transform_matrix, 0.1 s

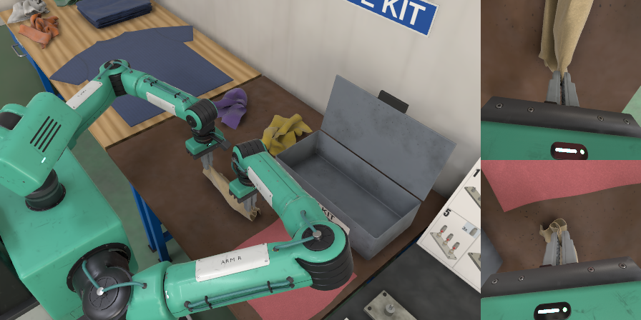R 509 -120 77, -1 0 -100, -100 1 1, 5. L 511 93 80, 1 0 -100, -100 1 -1, 4. Base. Camera 49 -682 1012, 43 56 -71, 78 -62 -2
right matrix: -0.015 -1.000 -0.014 0.509 -1.000 0.015 0.001 -0.120 0.000 0.014 -1.000 0.077; gripper: 0.005
left matrix: -0.013 -1.000 0.012 0.511 -1.000 0.013 0.001 0.093 -0.002 -0.012 -1.000 0.080; gripper: 0.004
base: 0.000 0.000 0.000

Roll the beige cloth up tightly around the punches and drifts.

right matrix: -0.014 -1.000 -0.014 0.503 -1.000 0.014 0.000 -0.120 0.001 0.014 -1.000 0.070; gripper: 0.007
left matrix: -0.012 -1.000 0.011 0.506 -1.000 0.012 0.002 0.094 -0.002 -0.011 -1.000 0.072; gripper: 0.000
